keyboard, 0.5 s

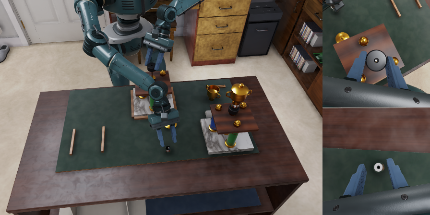R 23 847 560, 18 84 -51, -93 -2 -36, 41. L -41 685 829, -29 85 -44, -84 0 53, 37. Base. Camera 925, 0 76 66, 100 1 0

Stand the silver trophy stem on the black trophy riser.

R> d1 f41 s1 L> f45 x9
